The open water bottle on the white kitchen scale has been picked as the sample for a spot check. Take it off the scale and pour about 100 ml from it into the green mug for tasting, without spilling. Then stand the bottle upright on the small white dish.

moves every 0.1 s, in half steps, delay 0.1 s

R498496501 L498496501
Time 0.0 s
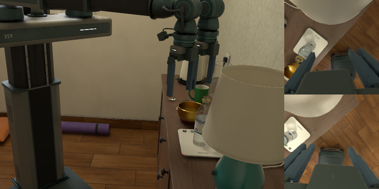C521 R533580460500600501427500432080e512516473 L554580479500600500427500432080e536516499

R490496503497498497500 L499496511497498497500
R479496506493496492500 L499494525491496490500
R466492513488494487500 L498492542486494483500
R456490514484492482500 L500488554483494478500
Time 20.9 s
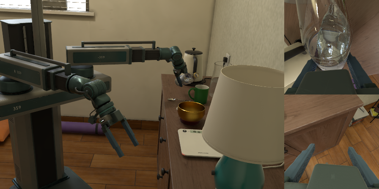C521 R497640471554577465445500416080e442592507 L573644678540581542445558440060e521592645

L478488456478520477500
L476490451475520480500
L474490443472520484500
L474492437471520488500
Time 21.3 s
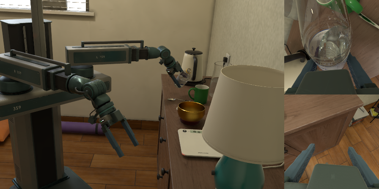C521 R497640471554577465445500416080e442592507 L569642668558579520445557439060e507592646

L475492432470522492500
L476494424469522495500
L477494417468522499500
L479494412468522504500
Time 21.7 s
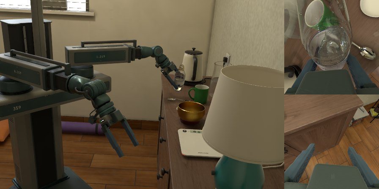C521 R496641471554577465445500416080e442593507 L564641652564577493438545436060e500593647

L484492407469522508500
L493490402469522509500
L502488399470522511500
L512484404470522511500
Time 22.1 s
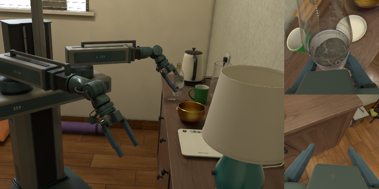C521 R496641471554576465445500416080e442593507 L562640631556575465425527439060e504593644

L520478410470522511500
L525474417470522511500
L524472428472520511500
L520474444478516509500
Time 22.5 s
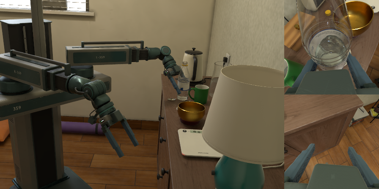C521 R496641471554577465445500416080e442593507 L566636614544569443416510447060e514593642

L517480459485512507500
hold
L499494498
L496496501500500500500
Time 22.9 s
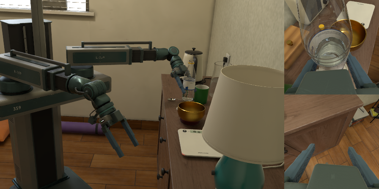C521 R497641471554577465445500416080e442593507 L570633605536564432411500454060e523593641

hold
hold
hold
hold
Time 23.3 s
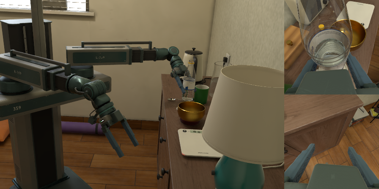C521 R497641471554577465445500416080e442593507 L570633605536564432411500454060e523593641

hold
hold
hold
R498504501 L497502499
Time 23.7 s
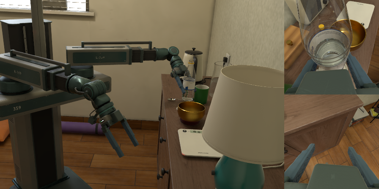C521 R497641471554577465445500416080e442593507 L570633605536564432411500454060e523593641

R498518501e500520500 L497516499e500520500
R497534499e502534499 L498534501e500534500
R497546499e503542497 L498546501e501542497
R498552501e505544496 L498550501e501544497
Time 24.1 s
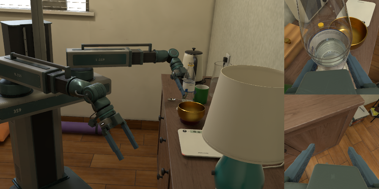C521 R496645471554577465445500416080e442597507 L570637605536564432411500454060e523597641

R498552501e505544496 L498550501e501544497
R498546501e502542499 L498544501e500542500
R498534501e495542504 L497532499e497542503
R498516501e495524504 L497514499e497524503
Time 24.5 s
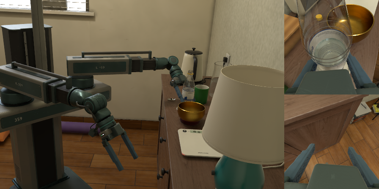C521 R497657471553577465445500416080e442609507 L570649605535565432411500454060e523609641

L496500501
hold
hold
hold
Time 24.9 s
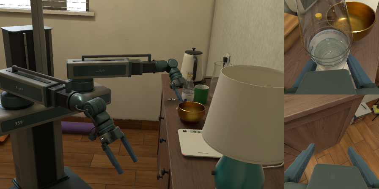C521 R496658471554577465445500416080e442610507 L570650605536563431411500454060e523610642

L498500501500500500520
hold
hold
hold
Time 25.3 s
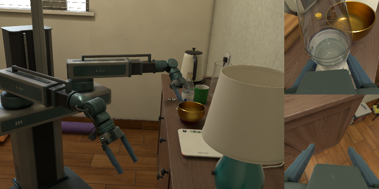C521 R496658471554577465445500416080e442610507 L570650605536563432411500454060e523610641

L498498501500500500500
L497498499
L497498503
L491500513502500499500
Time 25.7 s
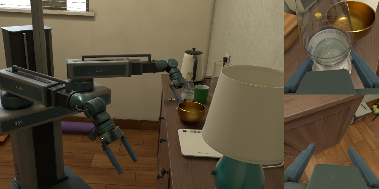C521 R496658471554577465445500416080e442610507 L570650605536564432411500454080e523610642

L484502530503500501500
L473504548503500503500
L464508566505500503500
L458510580507500502500
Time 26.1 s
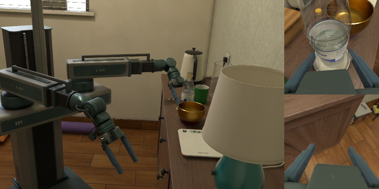C521 R496658471554577465445500416080e442610507 L565651613535566433411500454080e518610649

L458510582507500502500
L460510575508500504500
L468508560
L479504540503500501500
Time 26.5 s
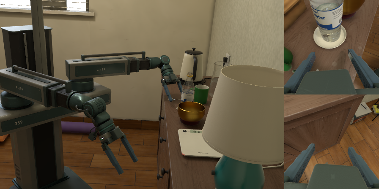C521 R496658471554577465445500416080e442610507 L557654630533570436411500454080e512610660

L488502521503500501500
L494500508
hold
hold
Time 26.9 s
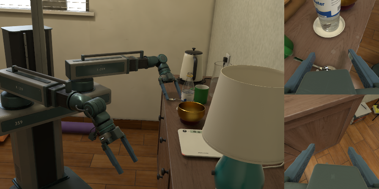C521 R496658471554577465445500416080e442610507 L555654634533571437411500454080e511610662

hold
hold
hold
hold
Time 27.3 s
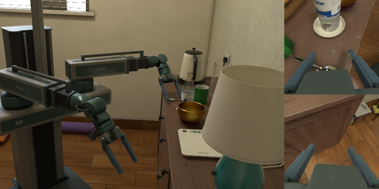C521 R496658471554577465445500416080e442610507 L555654634533571437411500454080e511610662

hold
hold
hold
hold
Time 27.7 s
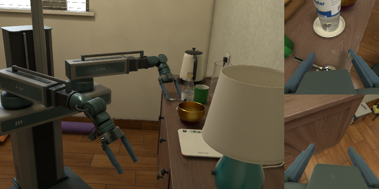C521 R496658471554577465445500416080e442610507 L555654634533571437411500454080e511610662

hold
hold
hold
hold
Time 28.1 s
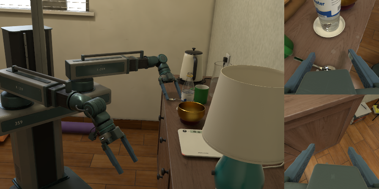C521 R496658471554577465445500416080e442610507 L555654634533571437411500454080e511610662

hold
hold
hold
hold
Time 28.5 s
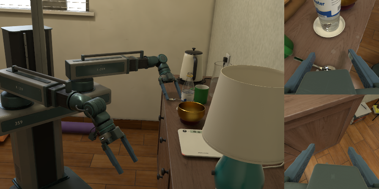C521 R496658471554577465445500416080e442610507 L555654634533571437411500454080e511610662

done
